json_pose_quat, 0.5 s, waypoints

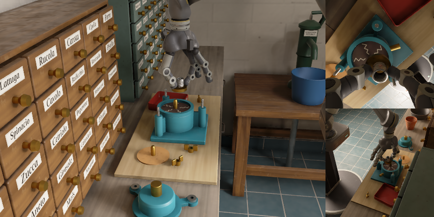R 610 -72 1021, 0 0 -100, -72 -70 0, 27, tips 0 -26 175, 30 95 176, 0 24 178, -30 97 175. Camera 394 1028 1453, 22 -88 -43, -97 -24 -2
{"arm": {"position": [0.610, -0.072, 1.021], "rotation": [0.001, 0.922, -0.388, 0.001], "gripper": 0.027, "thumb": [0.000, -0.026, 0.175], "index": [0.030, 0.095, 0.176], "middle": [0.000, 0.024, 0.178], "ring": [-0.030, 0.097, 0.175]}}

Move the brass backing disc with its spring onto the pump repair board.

{"arm": {"position": [0.581, -0.169, 0.962], "rotation": [0.001, 0.939, -0.343, 0.001], "gripper": 0.012, "thumb": [0.000, -0.005, 0.167], "middle": [0.000, -0.008, 0.163], "ring": [-0.030, 0.094, 0.176]}}
